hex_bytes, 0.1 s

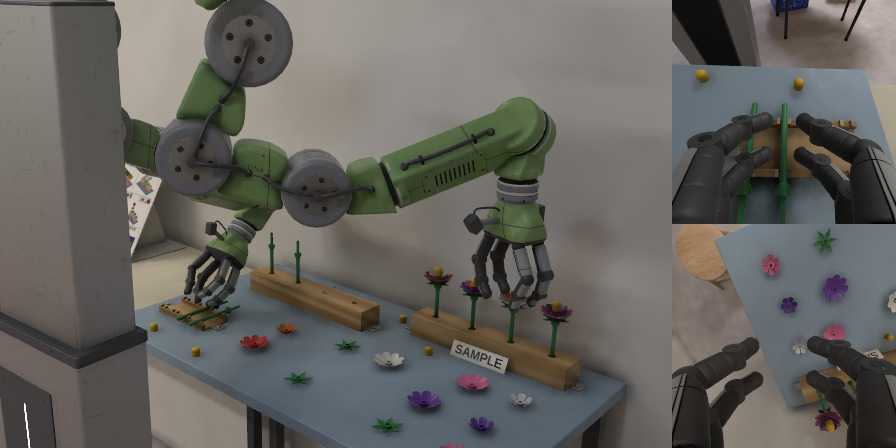R 269 439 1097, 0 100 0, -50 0 87, 43, tips 18 -30 147, 18 29 146, -18 29 146, -18 -29 146. L -279 619 1520, -49 69 -53, -74 0 67, 20, tips 18 18 147, 18 -18 147, -18 -18 147, -18 18 147. Base. Camera 1453, 0 29 96, 100 -1 0

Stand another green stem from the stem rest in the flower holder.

800800800800800800A908008008008008008008008008008008008007D07FD835800800800D7A800800800800800800800800800800800800800800800
